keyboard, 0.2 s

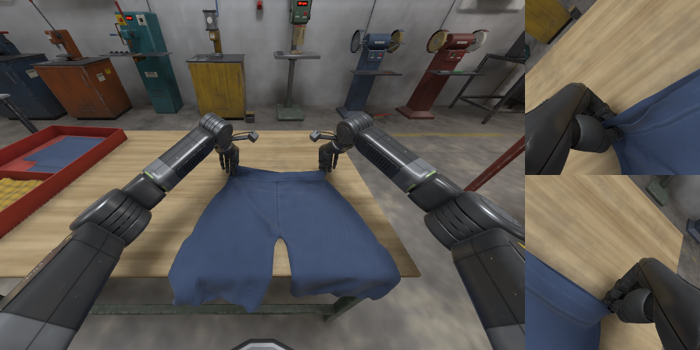R 234 440 515, 0 98 -18, -6 18 98, 0, tips 9 50 122, 21 45 124, 1 55 129, -13 47 122, -28 49 109. L -108 441 511, 0 98 -18, -4 -18 -98, 0, tips 16 -39 125, 22 -51 126, 3 -48 125, -12 -47 122, -27 -49 109. Base. Camera 1272, 0 67 74, 100 0 0

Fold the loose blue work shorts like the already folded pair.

R> r2 s3 L> r2 s3 B -1 0 0.0
